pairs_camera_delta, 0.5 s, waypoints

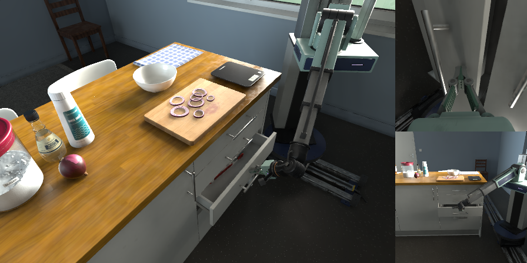R 269 192 1185, -56 17 81, -53 -83 -19, 0. Base. Camera 1493, -4 -75 -67

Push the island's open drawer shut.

position x=-63 y=-34 z=+40 rotation rx=+0.2 ry=+0.1 rz=+0.2
